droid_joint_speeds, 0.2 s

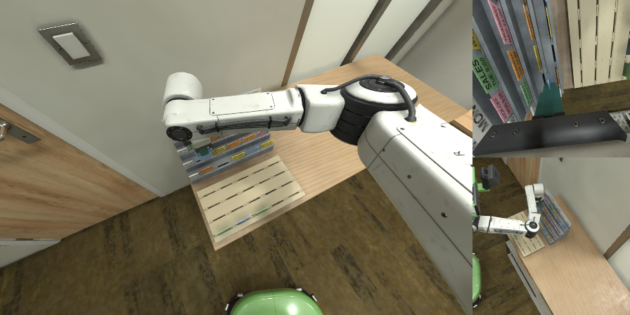R joints 13 75 -97 102 74 -87 -22, 784 279 136, -1 -1 -100, -93 -37 1, 1. Torso joints 520. Base. Head -4 62. Camera 507 190 595, 47 -4 -88, -8 -100 0

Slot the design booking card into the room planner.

[-0.26, -0.07, 0.02, -0.42, -0.03, 0.09, -0.14, 1.00, 0.000, 0.000, 0.000, 0.00, 0.00, 0.00]
